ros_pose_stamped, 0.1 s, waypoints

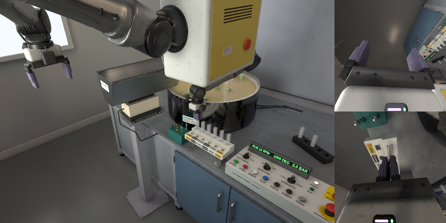R 262 -255 196, 0 0 -100, -5 -100 0, 5. L 313 438 634, 0 0 -100, 0 -100 0, 94. Base. Camera -438 622 858, 65 -59 -48, -69 -72 -6
right_pose: {position: {x: 0.2625, y: -0.2552, z: 0.1964}, orientation: {x: 1.000, y: -0.026, z: 0.000, w: 0.001}}
right_gripper: {position: 0.0055}
left_pose: {position: {x: 0.3131, y: 0.4379, z: 0.6343}, orientation: {x: -1.000, y: 0.000, z: 0.000, w: 0.001}}
left_gripper: {position: 0.0940}
base: {forward: 0.0000, left: 0.0000, turn_left: 0.000}

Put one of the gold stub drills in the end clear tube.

right_pose: {position: {x: 0.2625, y: -0.2563, z: 0.1942}, orientation: {x: 1.000, y: -0.028, z: 0.004, w: 0.001}}
right_gripper: {position: 0.0165}
left_pose: {position: {x: 0.3129, y: 0.4375, z: 0.6339}, orientation: {x: -1.000, y: 0.000, z: 0.000, w: 0.000}}
base: {forward: 0.0000, left: -0.0003, turn_left: 0.000}
